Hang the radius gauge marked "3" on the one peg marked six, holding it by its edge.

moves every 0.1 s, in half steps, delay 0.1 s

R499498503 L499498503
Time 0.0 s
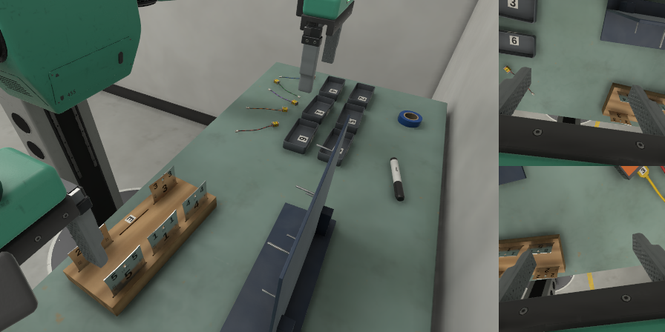C542 R460566276500600500456500410110e376551274 L529560373500600500456500410110e523534462

L492500503499500498500
L484504503497500497500e501494508
L469514502496500493500e501484515
L450520502494502487500e499470522
L432528499491502484500e499472522
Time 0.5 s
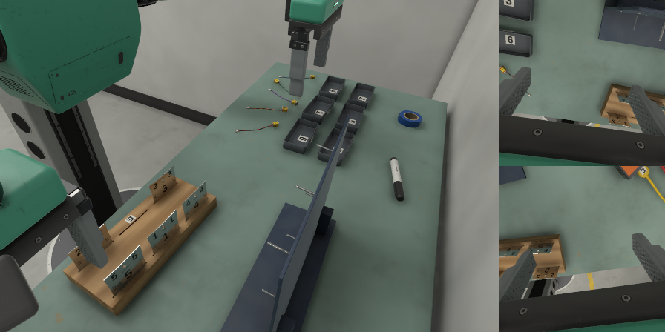C542 R460566276500600500456500410110e376551274 L524563372504600498455500410110e523532464

L418536500489502480500
L413540497489502478500
L411540498489502478500
L411538498487502479500
L411538498487502479500
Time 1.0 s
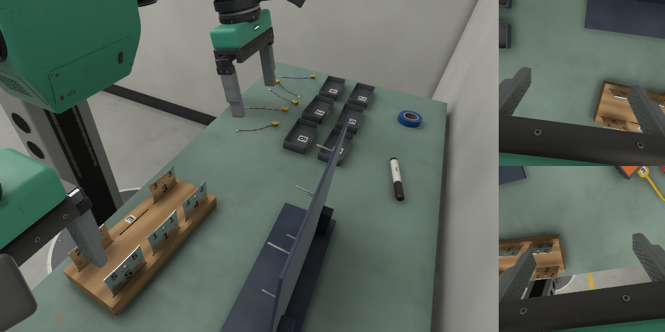C542 R460566276500600500456500410110e376551274 L502573371523596487454500411110e522529466

L408538497489502478500
L408540497489502480466
L408538497489504478500
L411538498489504478500
L411536498489502478500
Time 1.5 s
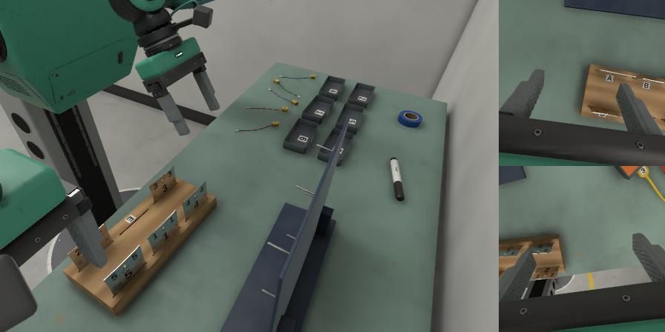C542 R460566276500600500456500410110e376551274 L477584370542588476451499413076e519528453

L409536499489502478500
L411538498489502478500e442498401
L415542497489502478500e427474402
L435548494490502482500e430480416
L460552492494502487500
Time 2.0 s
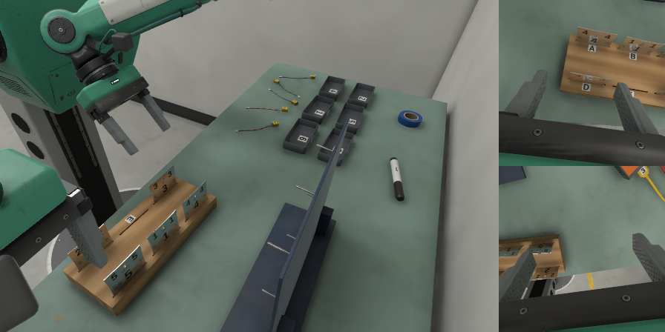C542 R460566276500600500456500410110e376551274 L454595369558574466450500413076e504525427

L483546493496502493500
L501534496
L506518498
L503506501
hold
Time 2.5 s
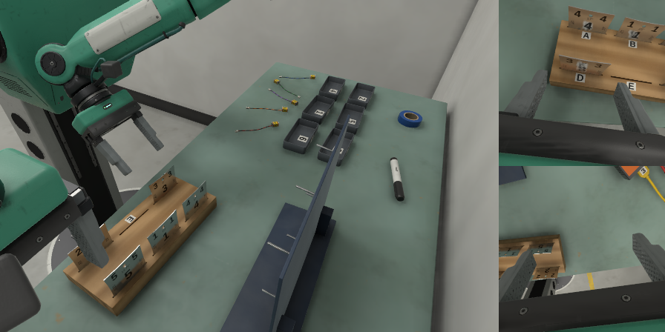C542 R461566276500600500456500410110e376551274 L451605367561571464449500414076e497528418

hold
hold
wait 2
L497496505
hold
hold
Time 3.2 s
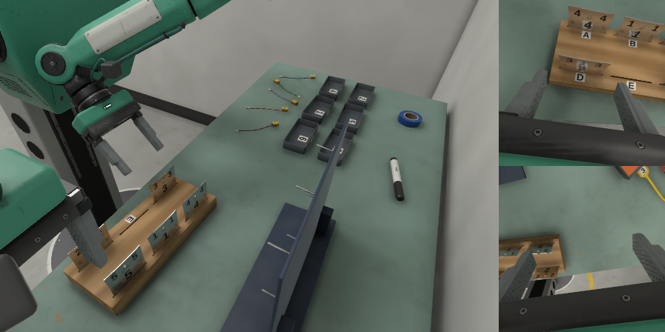C542 R460566276500600500456500410110e376551274 L451605367561571464449500414076e497528418

L501500502
L506506498
L514512491500498500500
L523524486
L528532482
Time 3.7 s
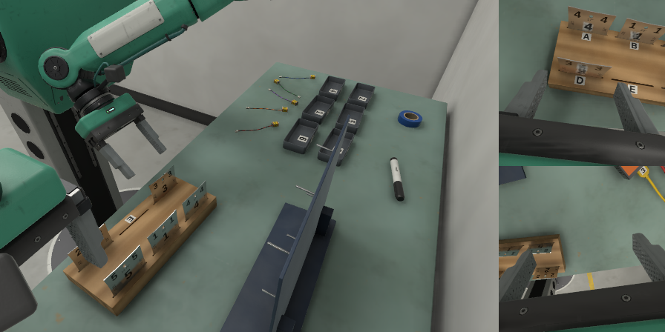C542 R460566276500600500456500410110e376551274 L453607365561571465450500413076e497529418

L528530484
L523526488
L516520492
L511512496
L506504500
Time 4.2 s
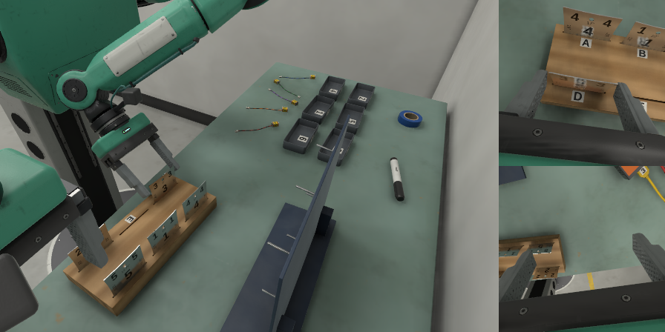C542 R460566276500600500456500410110e376551274 L460614361561571465450500413076e499532419

hold
hold
L499498503500500500494
hold
hold
L499498503500500500494
